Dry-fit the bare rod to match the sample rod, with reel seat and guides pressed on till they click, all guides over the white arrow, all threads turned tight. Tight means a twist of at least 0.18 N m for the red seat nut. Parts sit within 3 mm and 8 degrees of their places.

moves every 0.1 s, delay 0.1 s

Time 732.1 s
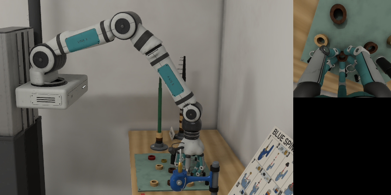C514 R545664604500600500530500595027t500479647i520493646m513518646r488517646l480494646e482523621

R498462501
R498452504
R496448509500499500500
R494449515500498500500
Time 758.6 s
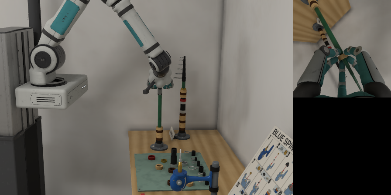C514 R518595682504557582503418557026t500480646i519494646m513517646r487517646l481494645e449482637

R498533500496500500500
R498540500492500500500
R498545501490500500500
R498548500490500501500
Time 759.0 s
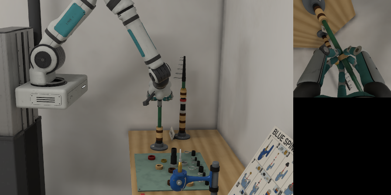C514 R517610682504562578503421562027t500480645i519493646m514518646r486518647l481494646e457487637

R499548500490500501500
R499545500490500500500
R498536500492500500500
R498525499494500500500
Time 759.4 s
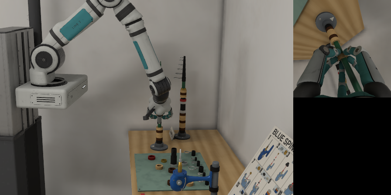C514 R517632682503573568504431573026t500480645i519493645m513517646r487518647l480493646e467496640

R499515499t500497501i502500500m500501500r501500499l498500500
R499507499t500492502i508498501m504506501r497505500l493498501
R499502499t500489501i511497501m506509501r495508500l490497501
Ri510497501r495507500l491497501
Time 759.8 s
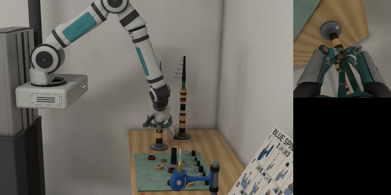C514 R517640682502576565504435576030t500477646i521493646m514518646r486519646l478493646e471500641

hold
hold
R498495489498500500500i501500500
R498490477496500500500
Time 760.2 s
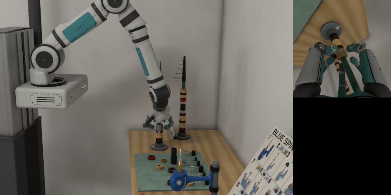C514 R517640682502576564504435576047t500469646i530490647m519525647r481526646l470490647e471501641

R499487464493500500500
R500488455489500500500r500499500l501500500
R502493452485500500500
R504499453482500501500
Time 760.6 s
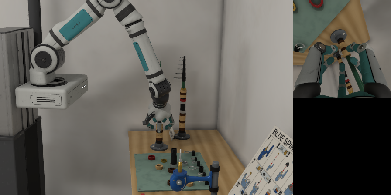C514 R517636667503583556504444583048t500468646i530490647m519526647r481526647l470490647e466495636

R505502454481500501500
R506502454480500501500
R506502454480500501500
R505502453481500501500
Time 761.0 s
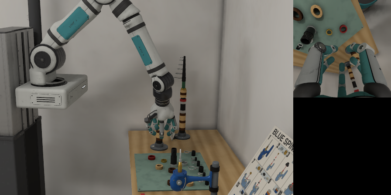C514 R519637646501595531504469595047t500468646i530490647m519526647r481525646l470490647e463492634

R505502452482500501500
R506503451483500500500
R506504449488500500500
R506505446494500500500
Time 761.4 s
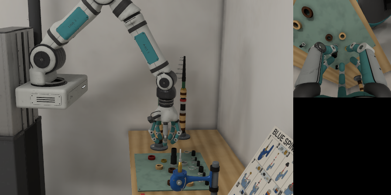C514 R522638625500600505505495600047t500468646i530490647m519526647r481525646l470490647e463493631

R505505445
R505506446
R504510450
R503516457
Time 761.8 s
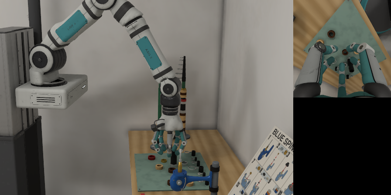C514 R525641601500600501505499600047t500468646i530490647m519526647r481525646l470490647e465498620

R502521473
R501522489
R499514499
hold
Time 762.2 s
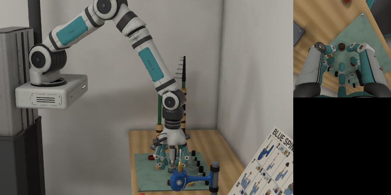C514 R526650588500600501504499600047t500468646i530490647m519526647r481525646l470490647e469506612

R499499500
hold
R500500500
R500507501
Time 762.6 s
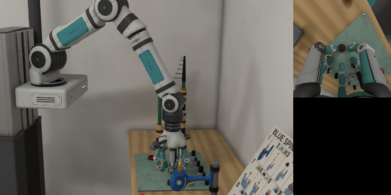C514 R526651588500600500505500600047t500468646i530490647m519526647r481525646l470490647e469506612

R500514501
R500520501
R500522500t500501500i498500500m498498500r501499500l502501500
R499521500t500505500i495501500m496495500r503496500l506502500
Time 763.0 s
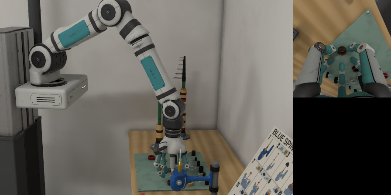C514 R526658588500600500504500600047t500468646i530490647m519526647r481525646l470490647e472511611

R499517500t500508500i492502500m495493500r505494500l509503500
R499509500t500510500i490503500r507492500l506502499
Rt500505500i495502500m496495499r503496500l506502499
Rt500505500i495502500m497495500r503496500l505502500
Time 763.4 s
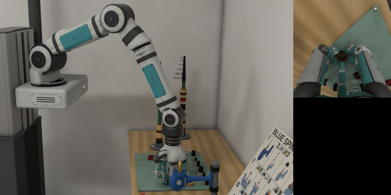C514 R526664588500600500505500600030t500478646i522493647m514519647r486519647l478493647e475516610

R499497500t500502499i497501498m497496498r502497498l504502498
R499488500t500504498i494502497m496494497r504495497l506502497
R499477500
R499464502
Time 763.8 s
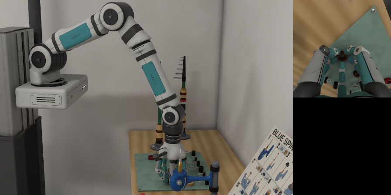C514 R526661588500600500505500600027t500479646i520493646m513518647r487517646l480493646e474514610

R499454505
R499450510
R498450517
R497453524
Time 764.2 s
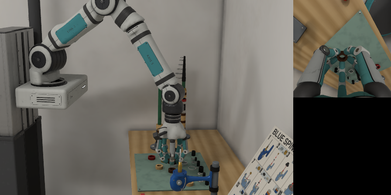C514 R526641592500600500505500600027t500479646i520493646m513518647r487517646l480493646e467501615

R496456530
R496460534
R496462536
R496462537
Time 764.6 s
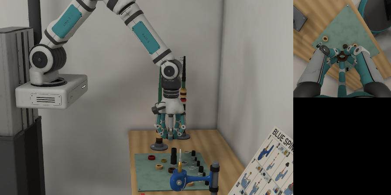C514 R525622605500600500505500600027t500479646i520493646m513518647r487517646l480493646e456488624

R496462537
R495462537
R496462537
R496462537
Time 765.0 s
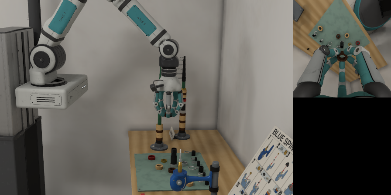C514 R523605622500600500505500600027t500479646i520493646m513518647r487517646l480493646e445480634

R496462537
R496462537
R496462536
R496462536
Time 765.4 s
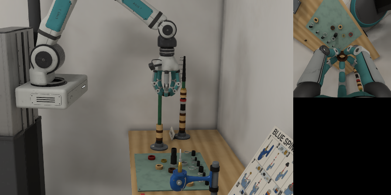C514 R522589639500600500505500600027t500479646i520493646m513518647r487517646l480493646e435474640

R496462536
R496462536i496501498m496495497l506500497
R495462537
R495464538
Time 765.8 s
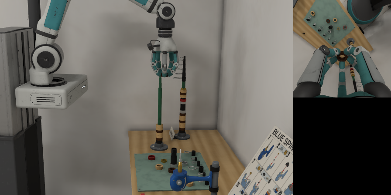C514 R520572656500600500505500600027t500479646i520493646m513517647r487517646l480493646e427472644

R495467540
R495476542
R495485543i496502498m496496497r502497498l505502497
R496493536
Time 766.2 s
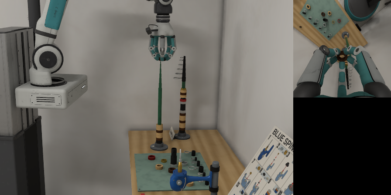C514 R519560675500600500505500600027t500479646i520493646m513517647r487517646l480492646e424471647

R497498526
R498500513
hold
hold
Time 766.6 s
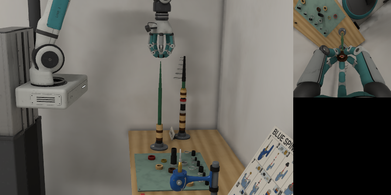C514 R518559685500600500505500600027t500479646i520493646m513518646r487517646l480493646e425472650

hold
R498510499
R498522499501500500500t500502499i497500499m498496498r502498500l504501499
R498530499504500500500r502499500
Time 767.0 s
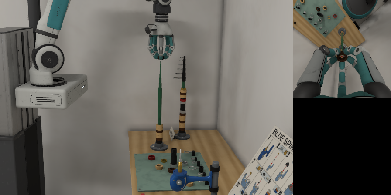C514 R518562685500600500504500600027t500479646i520493646m513518646r487517646l480493646e426472650

R498534497509500500500i498500499m498497498
R498533496514500499500
R498531495517500499500t500502499r501499499l503500499
R498529495519500499500m498497499
